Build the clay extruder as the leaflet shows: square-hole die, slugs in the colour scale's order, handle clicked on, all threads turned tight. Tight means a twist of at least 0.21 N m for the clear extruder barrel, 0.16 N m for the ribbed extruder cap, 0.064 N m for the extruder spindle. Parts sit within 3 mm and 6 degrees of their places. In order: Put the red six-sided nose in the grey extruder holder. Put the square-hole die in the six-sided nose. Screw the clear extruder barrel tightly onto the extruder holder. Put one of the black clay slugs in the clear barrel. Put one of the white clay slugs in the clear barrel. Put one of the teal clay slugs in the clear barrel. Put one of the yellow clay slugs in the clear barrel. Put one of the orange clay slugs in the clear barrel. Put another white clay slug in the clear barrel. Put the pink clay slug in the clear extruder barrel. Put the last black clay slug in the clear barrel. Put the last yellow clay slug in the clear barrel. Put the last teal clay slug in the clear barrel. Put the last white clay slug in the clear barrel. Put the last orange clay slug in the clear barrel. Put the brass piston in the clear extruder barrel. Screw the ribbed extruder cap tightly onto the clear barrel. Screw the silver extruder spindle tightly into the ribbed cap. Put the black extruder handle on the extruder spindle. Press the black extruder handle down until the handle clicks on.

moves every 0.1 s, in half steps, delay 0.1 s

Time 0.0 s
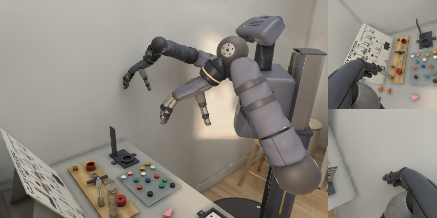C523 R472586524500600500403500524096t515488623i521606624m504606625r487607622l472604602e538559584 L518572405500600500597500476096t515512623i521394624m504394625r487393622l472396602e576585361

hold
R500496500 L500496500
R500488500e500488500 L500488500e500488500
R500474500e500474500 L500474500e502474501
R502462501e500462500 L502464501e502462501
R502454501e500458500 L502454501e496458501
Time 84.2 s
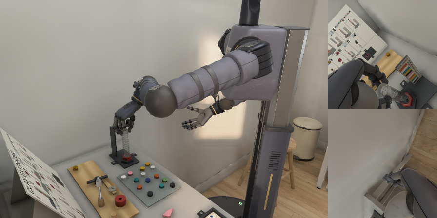C523 R534636553403489478483595527096t515488623i521606624m504606625r487607622l472604602e652582574 L462621481500600500591500542021t515470624i524434625m506434625r490460564l479461558e501562413

L500500500500592500500i499507498r500500497
L501500498500602500500r500500497l500500498
L501502498500602500500r500500497l500500498e531464435
L502502501501598498500
L501502503501590498500r500499497l500499498e509446471
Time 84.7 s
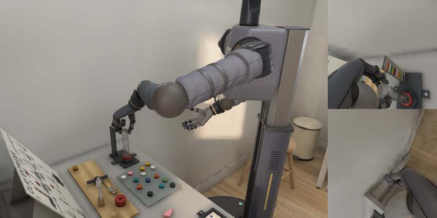C523 R534636553403489478483595527096t515488623i521606624m504606625r487607622l472604602e652582574 L462621481500600499595500467021t516471624i524435625m506435625r491460560l479460554e507554397

L500500500503576499500
L498500499502564501500
L500500500500558500500r499499499l500499499
L500500500500558500500
L500500500500558500500
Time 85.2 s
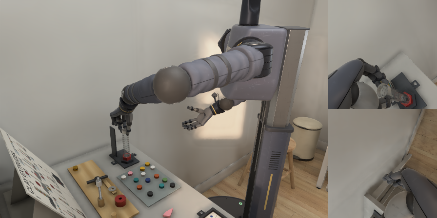C523 R534636553403489478483595527096t515488623i521606624m504606625r487607622l472604602e652582574 L462621481500600499552499415021t516471624i524435625m506435625r490459557l479459552e507543394

L499500502500558500500r500498499l500499499e495520511
L500500500501560498500
L502500501501572498500
L502500501500584500500e476530546
L501500503502594501500
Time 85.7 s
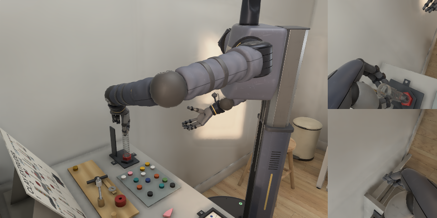C523 R534636553403489478483595527096t515488623i521606624m504606625r487607622l472604602e652581573 L462621481501600499498499400021t516471624i524435625m506435625r490457556l478458551e505549398

L501500503500600500500e464514578
L502502501500604500500
L500500500500606500500
L501500498498606499500e473496602
L501502498497604501500
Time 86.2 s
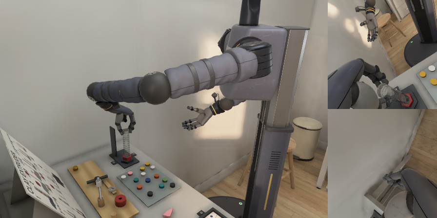C523 R534636553403489478483595527096t515488623i521606624m504606625r487607622l472604602e652582574 L462621481500600501419501441020t516471624i524435625m506435625r490457556l478458551e496553420

L498500499497578501500
L498500499497536501500
L499500497
Lt499488497m500507497
hold
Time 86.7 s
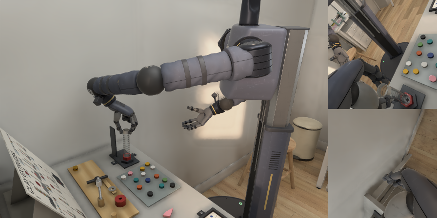C523 R534636554403489478483595527096t515488623i521606624m504606625r487607622l472604602e652582574 L462621481500600500400500492021t516471624i524435625m506435625r490457556l478458551e493552434

hold
L500500500500502500500t499491498i499504499m500505498
Lt500497500i500501500m500501500
Lt500501500i500499500m500499500
L500500500500492500500t500502500i500498500m500497500
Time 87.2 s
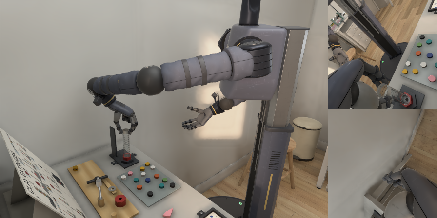C523 R534636553403489478483595527096t515488623i521606624m504606625r487607622l472604602e652582574 L462621481500600500400500492021t516471624i524435625m506435625r490457556l478458551e493552434

L500500500500456500500t500503500i500496500m500496500e504498464
L500502500500418500500t500504500i500495500m500495500
L501500498500400500500t500506500i500494500m500494500r500501502l500500503
L501500498502396501500r500502506l501502505e530502397
L500498500502394501500r500502504l501503506
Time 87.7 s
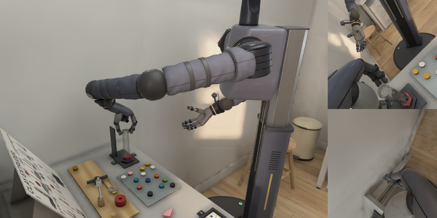C523 R534636554403489478483595527096t515488623i521606624m504606625r487607622l472604602e652582574 L462621481500600499416500445032t515476625i524429625m506429625r490457556l478458551e495553421

L499498502500394500500i500499500r500502506l500501503e539486406
L499498502502396501500r500501505l500500502
L497498501502398501500l500500502e529456436
L500498500502416501500
L500498500502436501500r500500501
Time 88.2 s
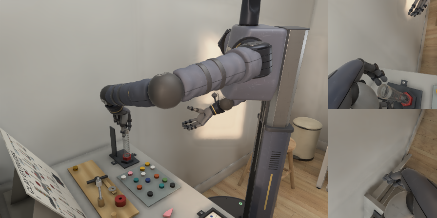C523 R534636553403489478483595527096t515488623i521606624m504606625r487607622l472604602e652582574 L462621481500600499498499400038t515479624i524427625m506426625r490460565l478460557e504548399

L502500501502446501500r500500501l500500501
L500500500500448500500
L502500501500450500500e499478497
Re499500502 L502500501500450500500l501501501e507514490
L500500500500448500500e515548483
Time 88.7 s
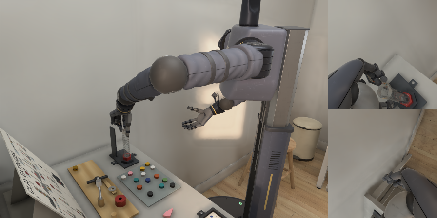C523 R534636553403489478483595527096t515488623i521606624m504606625r487607622l472604602e652582574 L462621481500600499548500412038t515479624i524427625m506426625r490460566l478460559e505538396

L498498499500446500500e515560487
L497500496500434500500
L496500498500418500500
L496498503499408502500
L499500502499400502500e470534557
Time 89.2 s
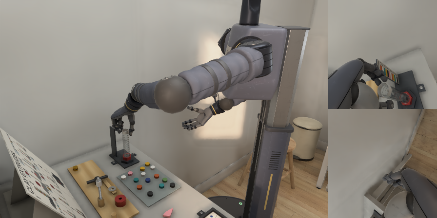C523 R534636553403489478483595527096t515488623i521606624m504606625r487607622l472604602e652581574 L462621481501600500589499454038t515479624i524427625m506426625r490460566l479461560e508551395

L499500502499396502500
L498500499499396502500
L500500500498422499500
L502500501498464499500e487508536
hold
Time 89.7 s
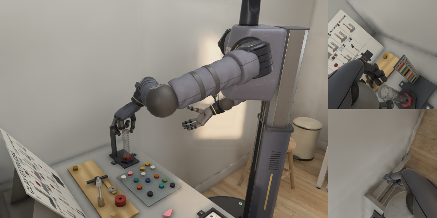C523 R534636553403489478483595527096t515488623i521606624m504606625r487607622l472604602e652582574 L462621481500600501592500538038t515479624i524427625m506426625r490460566l479461560e501561411

L501500498
hold
hold
hold
hold
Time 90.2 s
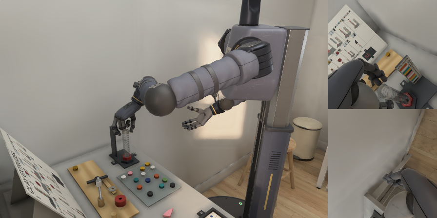C523 R534636553403489478483595527096t515488623i521606624m504606625r487607622l472604602e652582574 L462621481500600500591500542038t515479624i524427625m506426625r490460566l479461560e500560413

L501500498
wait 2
Lt500499500
Lt500495500i500504500m500504500
hold
Lt499495500i500504500m500504500
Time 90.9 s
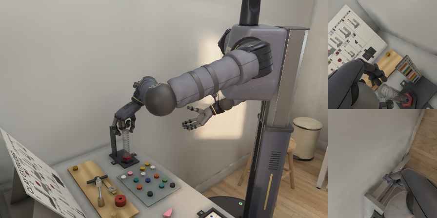C523 R534636553403489478483595527096t515488623i521606624m504606625r487607622l472604602e652582574 L462621481500600500591500542036t516478624i524428625m506427625r490460566l479461560e500560413

Lt499496500i500504500m500504500
Lt500496500i500504500m501504500
Lt500495500i500504500m501504500
Lt500498500i500505500m500504500
Lt500501500i500499500m500502500
